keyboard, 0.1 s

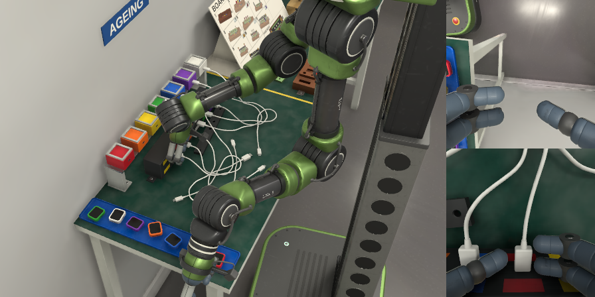R -132 1259 1179, -7 100 -1, -31 -3 -95, 23, tips 0 -21 129, 12 20 130, -12 19 130. L -62 1135 655, -7 100 3, -42 0 -91, 29, tips 0 24 130, 12 -23 130, -12 -23 131. Base. Camera 1292, 0 72 69, 100 0 0

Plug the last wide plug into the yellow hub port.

R> d1 x1
